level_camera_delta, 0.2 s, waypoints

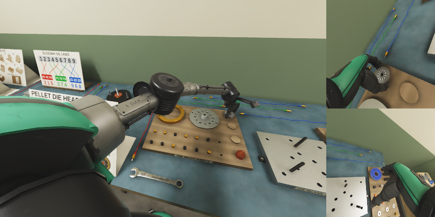R 631 218 235, 1 100 1, 74 -1 67, 96, tips 15 -12 123, 21 106 124, 4 106 125, -13 107 122, -28 104 102. L 363 479 499, 1 100 1, -74 1 -67, 50, tips 15 -14 124, 24 -78 125, 6 -78 125, -10 -40 65, -21 -39 59. Base. Head 38 39. Camera 518, -2 65 76, 100 3 0

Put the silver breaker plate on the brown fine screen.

R500500500500499499500t500500500i500500500r500500500l500500500 L500497500500500500485t501482497i499508499m500509498r500500497l501500497 B500500500 E495501
